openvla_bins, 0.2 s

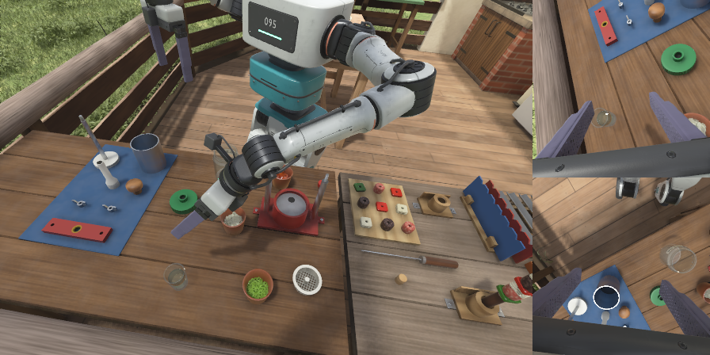R -275 -327 728, -6 67 74, 71 55 -44, 128. L -175 94 567, -66 51 56, 32 -49 81, 91. Base. Camera 670, 6 -67 -74

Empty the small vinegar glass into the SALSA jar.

128 128 128 128 128 128 255 128 160 131 152 90 103 181 128 128 128
